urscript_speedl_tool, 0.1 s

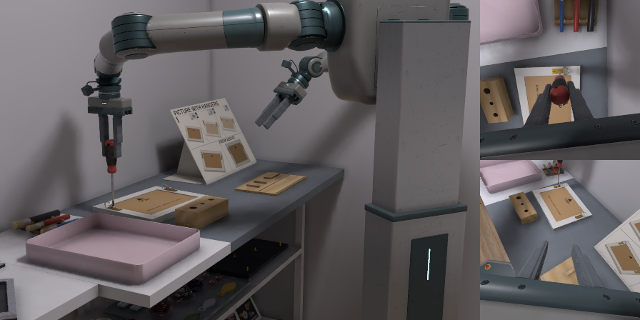R 79 336 2134, -64 71 -29, -41 1 91, 50. L -382 386 1880, 0 100 0, -89 0 45, 33. Base. Camera 580, 0 21 98, 100 0 0

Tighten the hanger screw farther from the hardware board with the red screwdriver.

speedl(in_tool([0.000, 0.000, 0.000, 0.00, 0.00, 0.00]), a=5) # right
rq_move(155) # right
speedl(in_tool([0.000, 0.000, 0.000, 0.01, 0.00, -2.16]), a=5) # left
rq_move(254) # left
set_base([0.000, 0.000, 0.00])
